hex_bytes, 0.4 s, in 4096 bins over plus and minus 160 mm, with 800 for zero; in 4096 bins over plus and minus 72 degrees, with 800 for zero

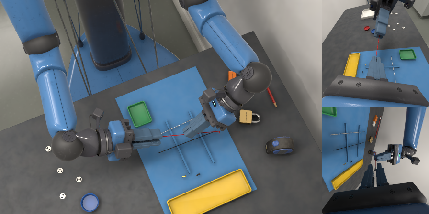R -11 1136 311, 92 34 18, 20 -82 53, 13. L 79 1159 333, -68 59 -44, -29 33 90, 1. Base. Camera 2153, 0 95 33, 100 0 0

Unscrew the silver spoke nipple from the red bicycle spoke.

7F88037FE8077FBDB4DDD800800800800800800FFE800800800
